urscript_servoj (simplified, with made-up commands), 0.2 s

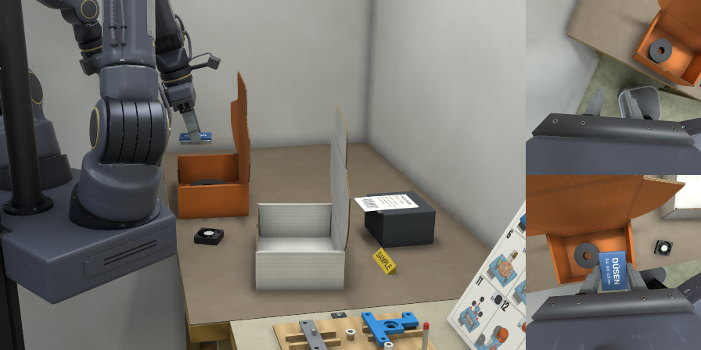R joints -64 41 -28 107 -17 49 94, 388 2 1028, 19 -19 -96, -69 -72 0, 46. L joints 36 -3 27 126 -16 39 -16, 371 271 1076, 29 -9 -95, -28 -96 0, 35. Torso joints 590. Base. Camera -647 -1164 1459, 69 64 -32, 68 -73 0
right: servoj([-1.1173, 0.7200, -0.4899, 1.8612, -0.2883, 0.8479, 1.6469])
right: rq_move(148)
left: servoj([0.6214, -0.0552, 0.4762, 2.1915, -0.2834, 0.6799, -0.2849])
left: rq_move(173)
set_torso([0.590])
set_base([0.000, 0.000, 0.0000])

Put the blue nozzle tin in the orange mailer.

right: servoj([-1.0607, 0.8618, -0.4699, 1.9074, -0.2898, 0.6475, 1.6481])
right: rq_move(157)
